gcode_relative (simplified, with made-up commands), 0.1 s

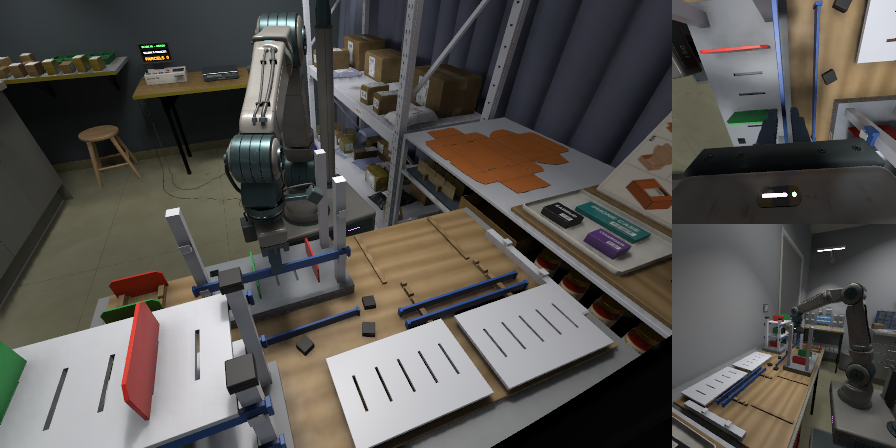R 445 -201 981, 0 -1 -100, 100 -10 0, 18. Base. Camera 881 -272 1420, -70 33 -63, 44 90 -1

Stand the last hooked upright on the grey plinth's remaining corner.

G91 G1 X7.2 Y9.9 Z19.8 A-1.1 B-0.8 C3.1 S28.2
